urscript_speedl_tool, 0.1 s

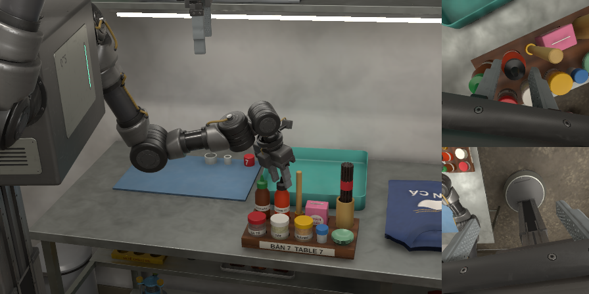R -51 346 1242, 0 100 0, -8 0 -100, 110. L 125 852 1593, 22 96 17, 62 -1 -79, 40. Base. Camera 1004, -2 42 91, 100 5 0

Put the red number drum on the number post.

speedl(in_tool([0.000, 0.000, 0.000, 0.00, 0.00, 0.00]), a=5) # right
rq_move(0) # right
speedl(in_tool([0.036, -0.003, -0.120, 0.00, 0.00, 0.00]), a=5) # left
rq_move(163) # left
set_base([0.000, 0.000, 0.00])
